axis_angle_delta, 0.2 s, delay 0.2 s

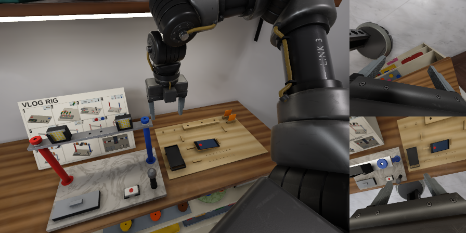R 454 -286 311, 9 -3 -100, -37 -93 -1, 80. L 354 412 235, 0 0 -100, 89 46 0, 110. Base. Head -38 38. Camera 117 -53 619, 62 -49 -62, -62 -78 0

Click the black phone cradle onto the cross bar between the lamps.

right position: -1.4 -3.8 -8.0; rotation: 0.29 0.96 0.01 3.6
left position: 0.0 0.0 0.0; rotation: 0.93 -0.36 -0.11 0.1
base: 0.0 0.0 0.0
